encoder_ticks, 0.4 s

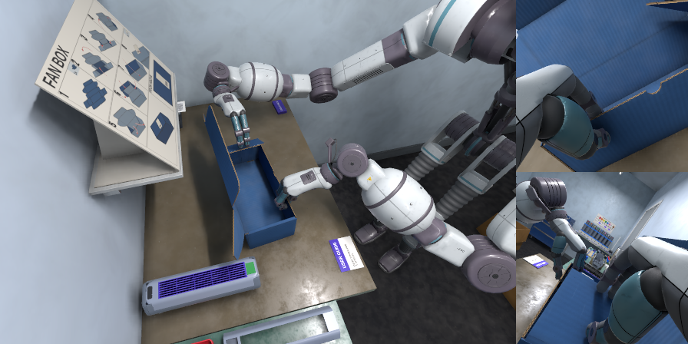R joints 50 37 7 77 104 -98 -72, 693 -405 176, 12 55 -82, 17 81 57, 49, tips 21 24 154, 30 93 155, 6 94 155. L joints 57 13 -57 110 1 -80 52, 662 -162 88, 21 -14 -97, -95 20 -23, 0, tips 21 -55 151, 28 -71 154, 5 -72 154. Torso joints 475. Base. Camera 967 204 846, -29 -54 -79, -86 51 -3
2614,2469,2128,2924,3229,930,1224,49,21,24,154,30,93,155,6,94,155,2693,2191,1403,3300,2055,1141,2641,0,21,-55,151,28,-71,154,5,-72,154,475,0,0,2048

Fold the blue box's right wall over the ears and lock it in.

2634,2521,2044,2984,3106,934,1267,51,21,21,153,30,94,155,5,94,154,2691,2190,1400,3288,2055,1147,2641,0,25,-84,137,29,-51,145,6,-61,148,475,0,0,2048
